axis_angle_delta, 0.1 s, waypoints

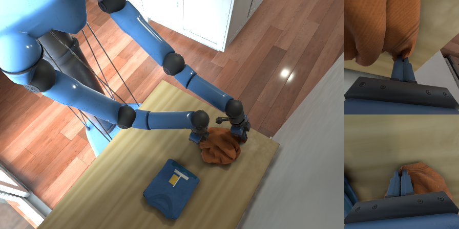R 603 -2 24, 0 0 -100, 4 100 0, 7. L 785 119 28, 38 2 -93, -7 100 -1, 4. Base. Camera 757 -416 1135, -26 38 -89, 87 49 -5

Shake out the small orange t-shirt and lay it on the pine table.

right position: 0.0 -0.1 3.2; rotation: 0.61 -0.08 -0.79 0.3; gripper: 0.3
left position: -0.1 -0.1 3.1; rotation: 0.48 0.88 -0.01 0.7; gripper: 0.0
base: 0.0 0.0 0.0
